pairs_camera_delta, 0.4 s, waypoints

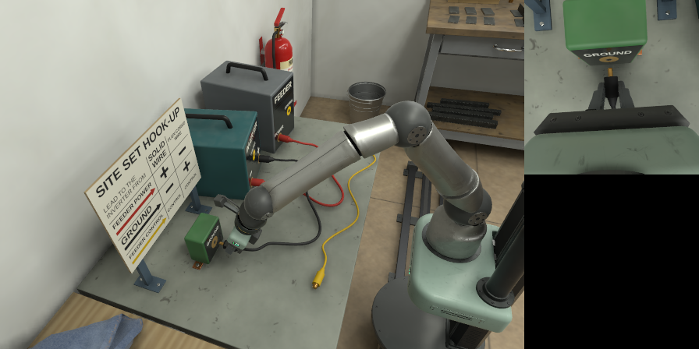R -83 195 998, -36 58 73, 34 -65 68, 23. Base. Camera 857, -7 -74 -67

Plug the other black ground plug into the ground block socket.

position x=-4 y=+0 z=+2 grip=-23 | base forward=+0 left=-1 turn_left=+0.0
